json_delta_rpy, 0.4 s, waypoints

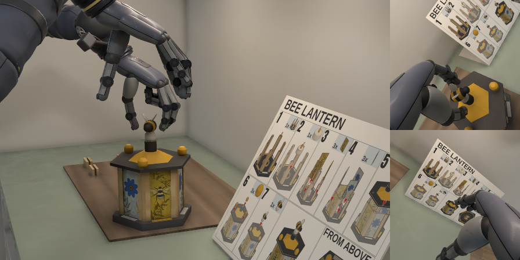R 554 -279 314, 0 0 -100, 100 0 0, 96, tips 15 -12 123, 21 106 124, 4 106 125, -13 107 122, -28 104 102. L 618 12 201, 3 -2 -100, -90 44 -3, 44, tips 15 -18 124, 25 -76 126, 9 -78 125, -10 -41 60, -22 -40 54. Camera 387 -1223 470, 25 94 -22, 97 -26 -1

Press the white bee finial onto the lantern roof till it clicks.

{"right": {"position": {"x": 0.0, "y": 0.1, "z": -0.3}}, "left": {"position": {"x": -0.6, "y": 0.0, "z": 39.1}, "grip": 0.71, "thumb": {"thumb_x": 0.0, "thumb_y": 14.1, "thumb_z": 0.2}, "index": {"index_x": -0.6, "index_y": -13.7, "index_z": -0.2}, "middle": {"middle_x": -3.3, "middle_y": -11.6, "middle_z": 0.6}, "ring": {"ring_x": 0.0, "ring_y": 1.0, "ring_z": 5.0}, "little": {"little_x": 0.0, "little_y": 0.0, "little_z": 3.0}}}
